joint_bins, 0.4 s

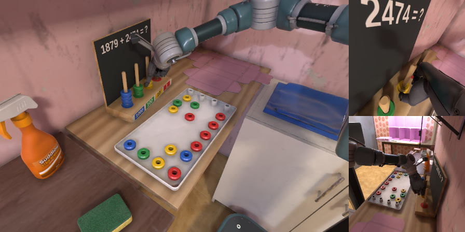R joints 88 17 -108 81 -132 79 -40, 675 -20 67, 31 21 -93, 55 -84 0, 27, tips 15 18 124, 15 75 125, 6 44 72, -10 41 63, -22 40 56. Torso joints 689. Camera 170 425 457, 48 -59 -65, -74 -67 6

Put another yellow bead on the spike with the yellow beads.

135 142 128 172 126 145 143 71 128 128 128 128 128 128 128 128 128 128 128 130 129 127 132 128
